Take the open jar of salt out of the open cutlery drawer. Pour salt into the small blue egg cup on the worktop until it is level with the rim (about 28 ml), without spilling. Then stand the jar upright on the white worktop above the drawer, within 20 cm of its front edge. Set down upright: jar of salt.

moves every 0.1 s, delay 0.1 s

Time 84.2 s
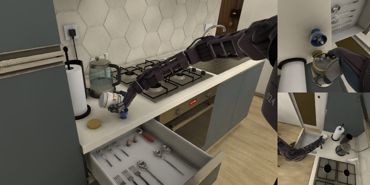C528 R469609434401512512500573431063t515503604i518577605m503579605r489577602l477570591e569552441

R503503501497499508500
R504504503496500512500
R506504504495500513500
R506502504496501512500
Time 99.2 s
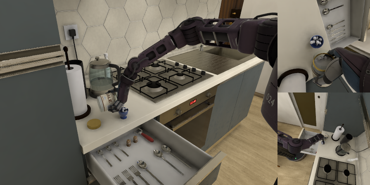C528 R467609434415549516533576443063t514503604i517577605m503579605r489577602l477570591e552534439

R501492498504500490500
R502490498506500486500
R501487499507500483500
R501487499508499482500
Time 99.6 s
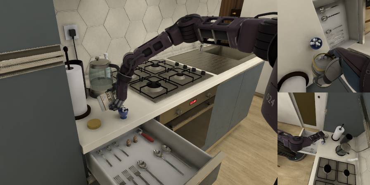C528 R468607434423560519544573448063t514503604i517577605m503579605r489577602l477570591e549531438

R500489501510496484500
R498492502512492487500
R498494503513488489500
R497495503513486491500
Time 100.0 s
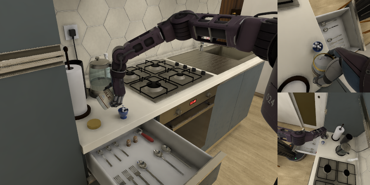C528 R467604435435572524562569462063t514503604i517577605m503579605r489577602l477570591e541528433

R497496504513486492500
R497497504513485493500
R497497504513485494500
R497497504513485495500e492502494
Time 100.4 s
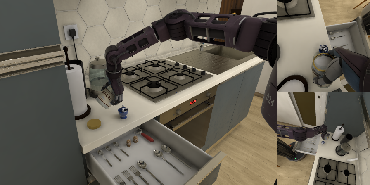C528 R466603437438575523574566487063t514503604i517577605m503579605r489577602l477570591e535527428

R497497504513484495500
R497498504513484494500
R497497504513484494500
R497497503513485495500
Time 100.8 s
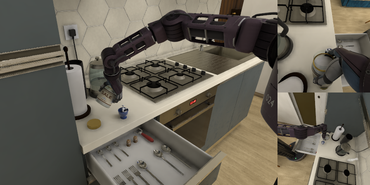C528 R464603439439575523579560515063t514503604i517577605m503579605r489577602l477570591e532527425

R497497504512484495500
R497497504512484495500
R497497505513484494500e497503497
R497497504513485495500
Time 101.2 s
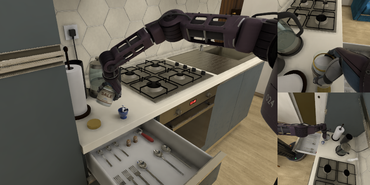C528 R462602441439576523577549541063t514503604i517577605m503579605r489578602l477570591e529527423

R497498504513485495500
R497498503512484495500
R497498504512484494500
R497498504512484494500
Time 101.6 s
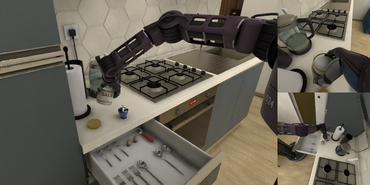C528 R461602443440577522568535564063t513503604i517577605m503579605r489578602l477570591e528527421

R497499504513485495500
R497501504513484495500
R497503504512484495500
R497505504512484494500
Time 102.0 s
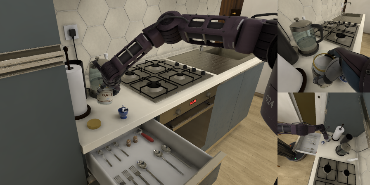C528 R459603445441577523554517582063t513503604i517577605m503579605r489577602l477570591e527528420

R497510504512485495500
R497517503512486495500e507532505
R499525502509490497500
R502530503505495498500
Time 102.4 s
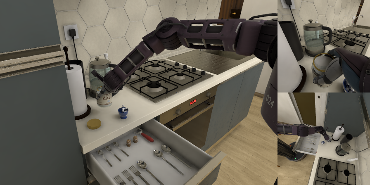C528 R457608447442578523537500593063t513503604i517577605m503579605r489577602l477570591e527533419

R501529499
R501523498
R501514498
R502507499
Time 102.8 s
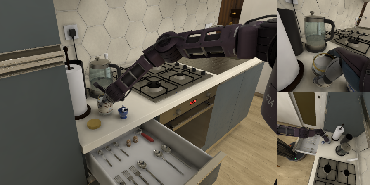C528 R457619448442578524534497594063t513503604i517577605m503579605r489577602l477570591e527544417

hold
hold
hold
hold
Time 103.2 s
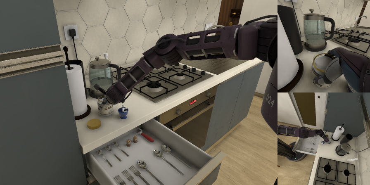C528 R457621448442578523535497594063t513503604i517577605m503579605r489577602l477570591e527546416

hold
hold
hold
Rt501523498
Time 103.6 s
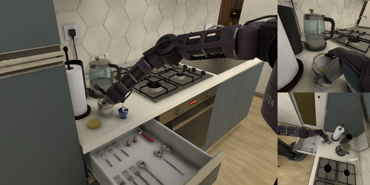C528 R457621448442578524535497594063t513503604i517577605m503579605r489577602l477570591e527546416

hold
hold
hold
R501499500t501518500i500490501m500493500r500498500
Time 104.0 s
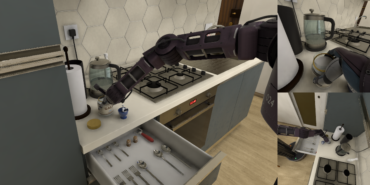C528 R457621448442578524535497594063t514503604i517577605m503579605r489577602l477570591e527546416

Rt500506500i500497500m500497500r500499500
Rt500499500i500501500m500501500r500501500l500501500
Rt500497500i500503500m500503500r500504500l500504500
Rt500495500i500505500m500505500r500506500l500506500
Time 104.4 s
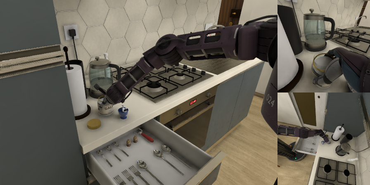C528 R457621448442578523535497594066t514501604i517579605m503580605r489578602l477571592e527546416

Rt499485498i500510500m500510500r500510500l500514495
Rt499488498r500507500
R501499498t499493499i500506499m501505500r500506500l499510495
hold
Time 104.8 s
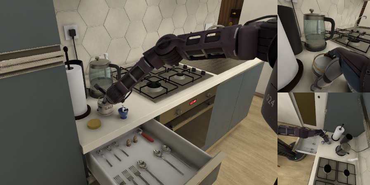C528 R457621448442578524535497594081t513488603i517589604m503590605r489588602l477584587e527546416

Rt500502501l500501499
Ri501500500
R501499499l500499501
hold
R503495498
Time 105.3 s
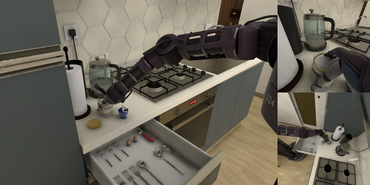C528 R457621448442578523535497594081t513490603i518589604m504590605r489590602l477587586e527546416

R506490496l500501499
R511481495
R515474494
R519466492
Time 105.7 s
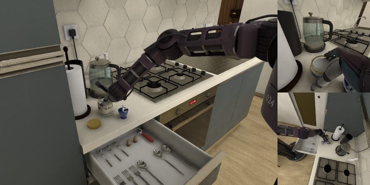C528 R460616447442578524534497594081t513490603i518588605m504590605r489590602l477585587e528542419

R521460491
R521456491
R520458491
R516467493
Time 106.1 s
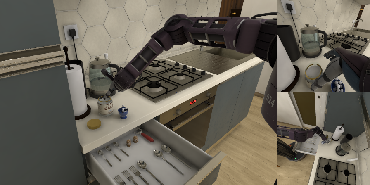C528 R468601444442578524534497594081t513490603i518588605m504590605r489590602l477585587e535531428

R511478495
R505489497
hold
hold
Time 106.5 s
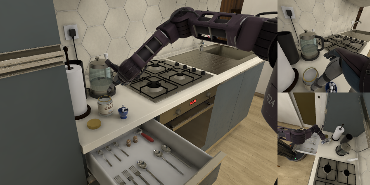C528 R471593442442578523534497594081t513490603i518588605m504590605r489590602l477585587e540525432

hold
hold
hold
hold
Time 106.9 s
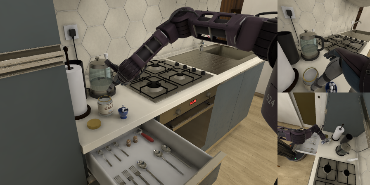C528 R471593442442578524535497594081t513490603i518588605m504590605r489590602l477585587e540525432

hold
hold
hold
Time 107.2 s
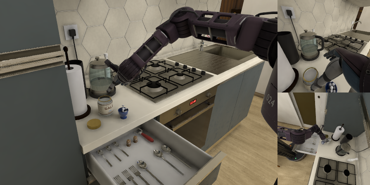C528 R471593442442578524535497594081t513490603i518588605m504590605r489590602l477585587e540525432

hold
R501499499
done
